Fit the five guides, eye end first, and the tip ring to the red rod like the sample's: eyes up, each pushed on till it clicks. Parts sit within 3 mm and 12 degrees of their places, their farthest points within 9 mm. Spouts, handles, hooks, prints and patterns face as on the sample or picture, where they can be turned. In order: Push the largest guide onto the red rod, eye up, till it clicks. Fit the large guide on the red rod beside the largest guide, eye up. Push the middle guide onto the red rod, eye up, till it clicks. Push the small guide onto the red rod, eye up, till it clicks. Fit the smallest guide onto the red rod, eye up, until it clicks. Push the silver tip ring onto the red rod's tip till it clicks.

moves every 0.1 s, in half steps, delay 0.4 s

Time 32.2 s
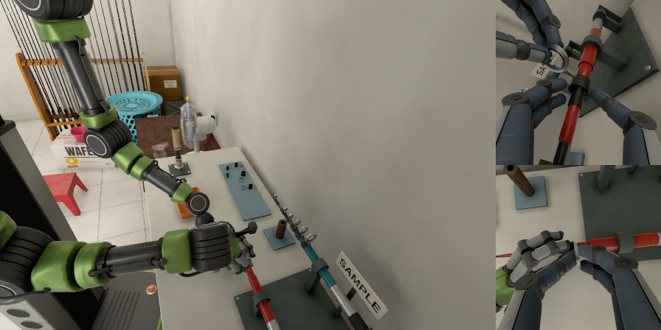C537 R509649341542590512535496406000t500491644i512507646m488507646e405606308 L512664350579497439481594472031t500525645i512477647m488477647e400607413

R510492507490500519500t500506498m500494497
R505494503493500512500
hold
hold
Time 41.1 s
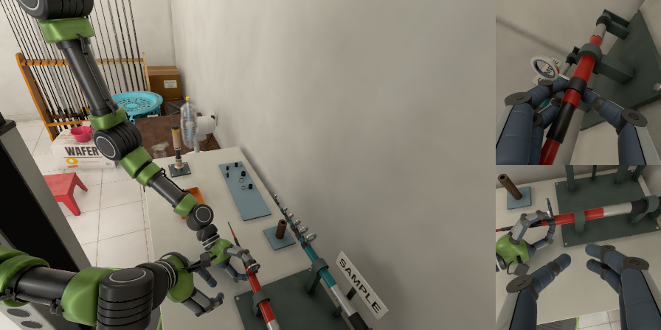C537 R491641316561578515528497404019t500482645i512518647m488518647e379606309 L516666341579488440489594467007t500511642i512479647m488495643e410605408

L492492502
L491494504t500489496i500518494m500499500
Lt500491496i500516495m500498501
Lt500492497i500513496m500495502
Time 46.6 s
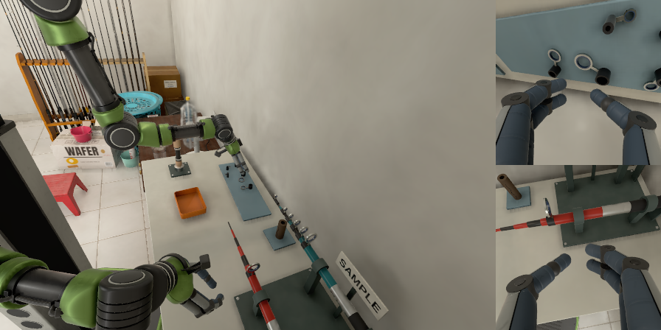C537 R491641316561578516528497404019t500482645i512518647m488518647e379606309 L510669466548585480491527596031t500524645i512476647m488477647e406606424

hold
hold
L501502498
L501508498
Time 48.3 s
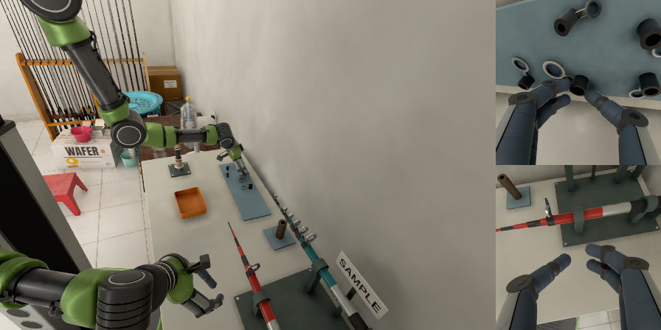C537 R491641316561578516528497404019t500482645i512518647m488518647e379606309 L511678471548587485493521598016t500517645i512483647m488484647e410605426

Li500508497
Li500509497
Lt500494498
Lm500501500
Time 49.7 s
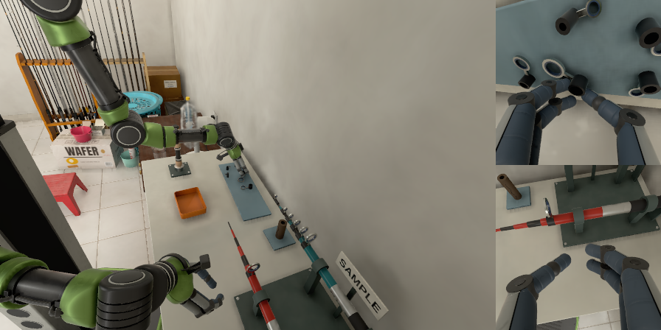C537 R491641316561578516528497404019t500482645i512518647m488518647e379606309 L511677471548587485493521598008t500512645i512482647m488491644e410605426

L483478434455480503500
L480482431452480504500
L480484431452480504500
L480486431452480504500
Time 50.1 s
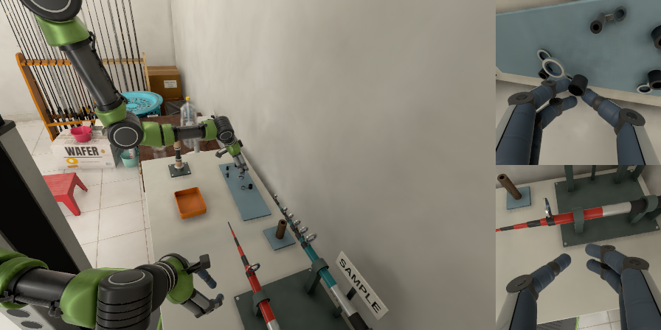C537 R491641316561578516528497404019t500482645i512518647m488518647e379606309 L510670466548585478488531594008t500512644i512482647m488492644e408605425

L481486429452480504500
L479488428452480504500
L479488428452480504500
L478490430453480502500
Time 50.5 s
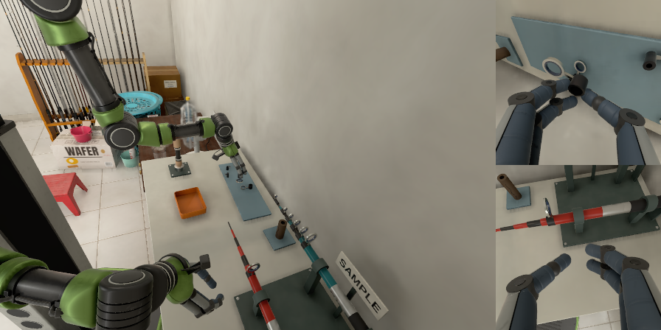C537 R491641316561578516528497404019t500482645i512518647m488518647e379606309 L507668455550579464477553582008t500512644i512482647m488492644e406606424

L480492431453478502500
L478494430452478504500
L479494428452480504500
L481496429452480504500
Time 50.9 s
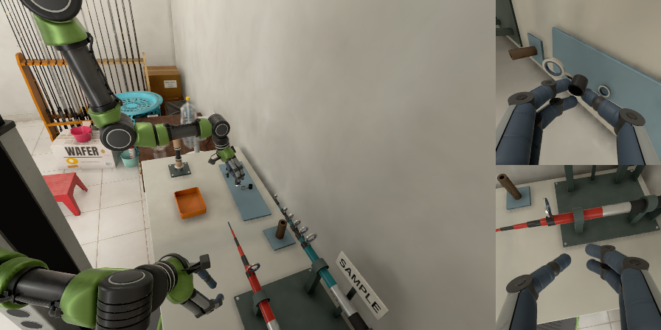C537 R491641316561578516528497404019t500482645i512518647m488518647e379606309 L504666443553569450467571562008t500512644i512482647m488492644e404606422

L478498430452480504500
L478500430453478502500
L478500430453478502500
L478502427453480502500t500494498
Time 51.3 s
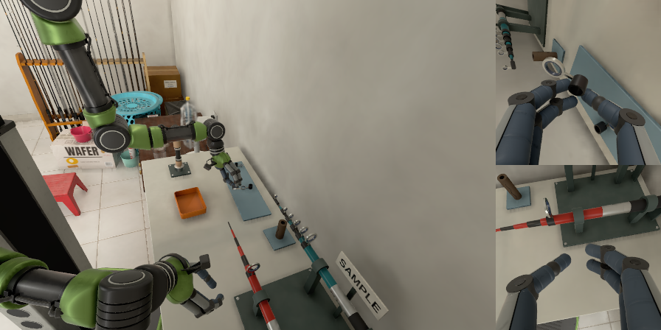C537 R491641316561578516528497404019t500482645i512518647m488518647e379606309 L501665432558556441459583538008t500512644i512482647m488492644e400607421

L479504428451480503500
L479504428451480503500
L479506428452478504500
L479506428453480502500
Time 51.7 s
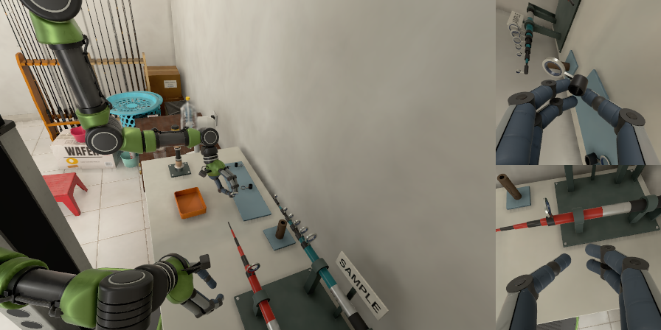C537 R491641316561578516528497404019t500482645i512518647m488518647e379606309 L498664420565541436454588511008t500512644i512482647m488492644e395607418

L480506426455480503500m500499500
L483506430461482502500
L492504434470486502500t500494498i500511496
L499504443478490502500i500512496
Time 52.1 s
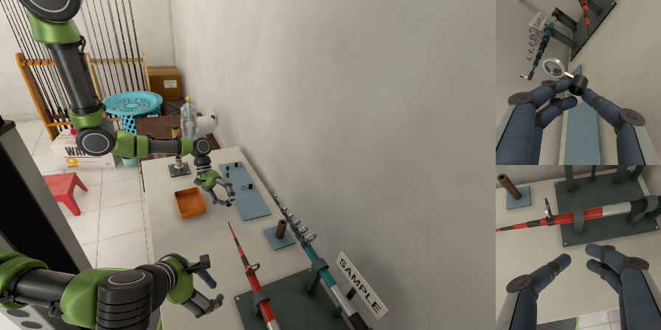C537 R491641316561578516528497404019t500482645i512518647m488518647e379606309 L496665408572525435453586482008t500512645i512482647m488492644e390607416

L505500457
L504500471t500493497m500501500
L503498486
hold
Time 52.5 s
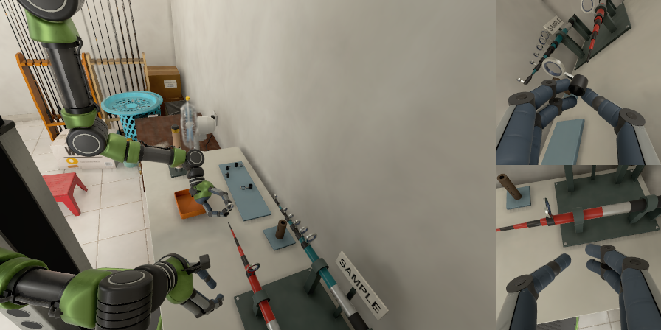C537 R491641316561578516528497404019t500482645i512518647m488518647e379606309 L494666397577513438454580460008t500512645i512482647m488492644e385607414

hold
hold
L497498505
L494498511
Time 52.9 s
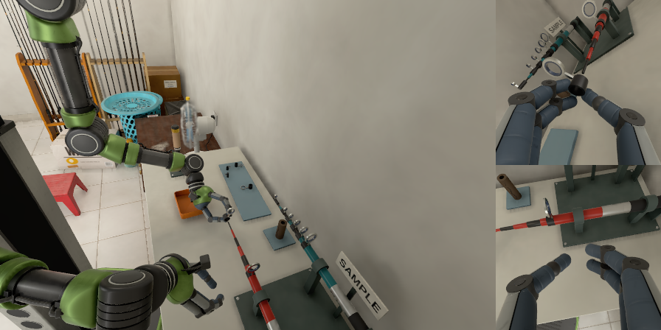C537 R491641316561578516528497404019t500482645i512518647m488518647e379606309 L495666393578512439455578457008t500512645i512482647m488492644e384607415

L492498516
L492500516
L493500512
hold
hold
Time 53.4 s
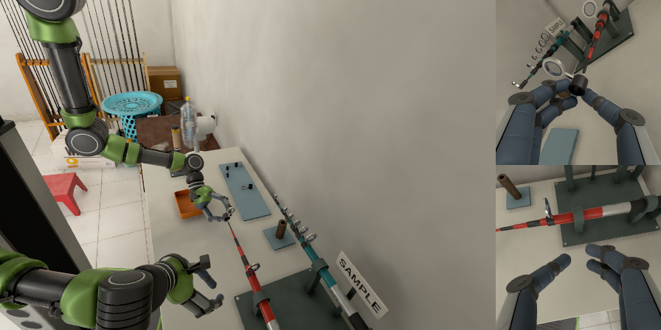C537 R491641316561578516528497404019t500482645i512518647m488518647e379606309 L494666393578511439455578457008t500512645i512482647m488492644e385607415

L497498501
hold
hold
L502498505504502500500
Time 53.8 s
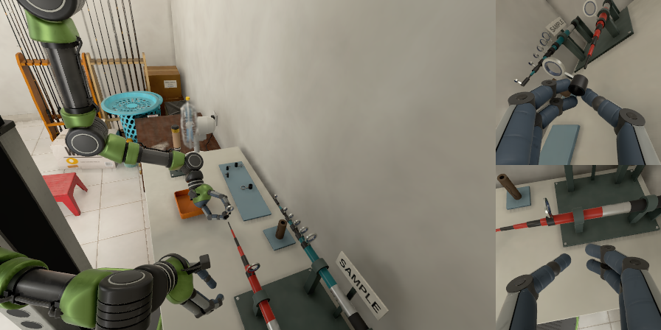C537 R491641316561578516528497404019t500482645i512518647m488518647e379606309 L494666395578511439455578457008t500512645i512482647m488492644e384607414

L505500512511502501500
L512500520523504503500
L516500529533506506500
L521500536541510508500
L524500540545510508500
L526502541547510509500
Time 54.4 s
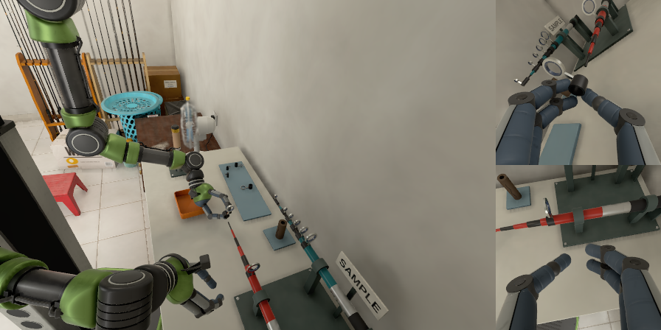C537 R491641316561578516528497404019t500482645i512518647m488518647e379606309 L494666396578514439454579459008t500512645i512482647m488492644e385607414

L524502540547510509500
L526502541547510509500
L526502541547510509500
L525502543549510510500t500494498m500499500
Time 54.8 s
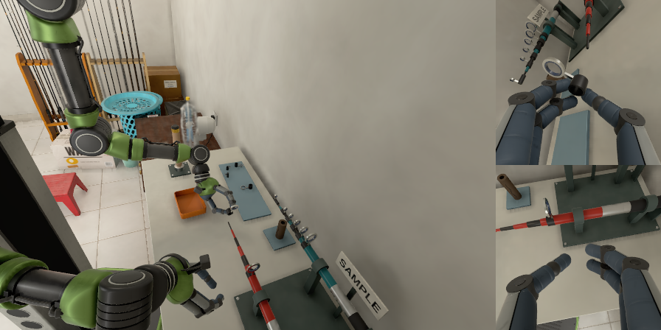C537 R491641316561578516528497404019t500482645i512518647m488518647e379606309 L498667402574530440449584480008t500512645i512482647m488492644e387607415

L526502541549508510500
L526502541549508510500
L526502541547508509500
L526502541547510509500
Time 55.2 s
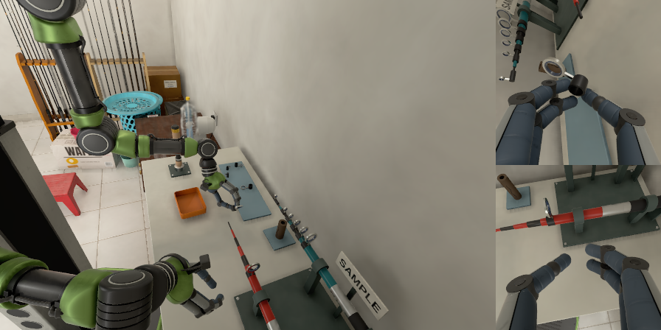C537 R491641316561578516528497404019t500482645i512518647m488518647e379606309 L502668409568549446445583505008t500512645i512482647m488492644e391607416

L526502541547510509500
L525504538547510509500
L527502539548510507500
L525504538548510507500
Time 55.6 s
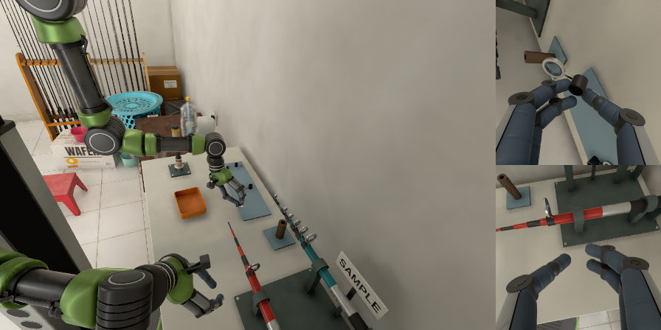C537 R491641316561578516528497404019t500482645i512518647m488518647e379606309 L506669416563565458441576529008t500512645i512482647m488492644e397607418

L527502539550510508500
L525504538549510510500
L525502538547510509500
L523504537547510509500
